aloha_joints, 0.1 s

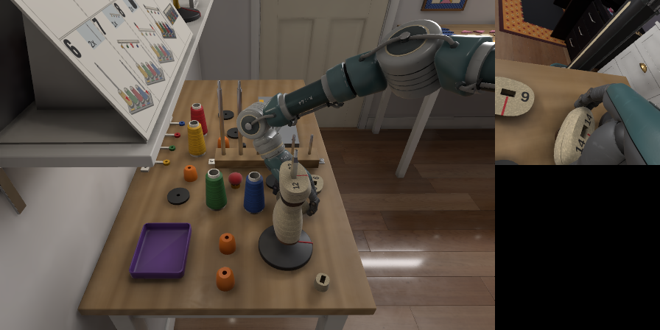R joints 76 50 -116 48 -56 92 20, 458 -422 28, -1 1 -100, -87 49 1, 86, tips 15 -3 125, 24 96 126, 6 100 125, -10 42 57, -22 41 52. Torso joints 735. Base. Camera 475 139 591, 13 -76 -63, -99 -16 -1
[1.333, 0.864, -2.031, 0.829, -0.975, 1.612, 0.347, 0.89, 0.015, -0.003, 0.125, 0.024, 0.096, 0.126, 0.006, 0.100, 0.125, -0.010, 0.042, 0.057, -0.022, 0.041, 0.052, 0.735, 0.000, 0.000, 0.000]

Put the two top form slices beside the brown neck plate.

[1.304, 0.846, -2.027, 0.783, -0.968, 1.613, 0.319, 0.74, 0.015, 0.004, 0.125, 0.024, 0.095, 0.126, 0.007, 0.096, 0.125, -0.011, 0.042, 0.057, -0.021, 0.041, 0.052, 0.735, 0.000, 0.000, 0.000]
